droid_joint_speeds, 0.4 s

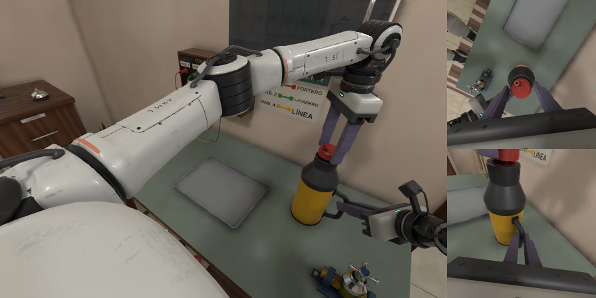R joints 65 11 -78 61 -95 34 -25, 636 106 113, 37 70 -62, 88 -47 0, 14. L joints 97 16 -84 43 -91 101 165, 622 194 273, -1 1 -100, 67 74 0, 68. Torso joints 396. Base. Head 48 37. Camera 128 65 599, 53 59 -60, 74 -67 0

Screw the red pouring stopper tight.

[0.00, 0.00, 0.00, 0.00, 0.00, 0.00, 0.00, 1.00, 0.00, 0.00, 0.01, -0.01, 0.01, 0.00, 0.14, 0.69, 0.000, 0.000, 0.000, 0.000, 0.00, 0.00]
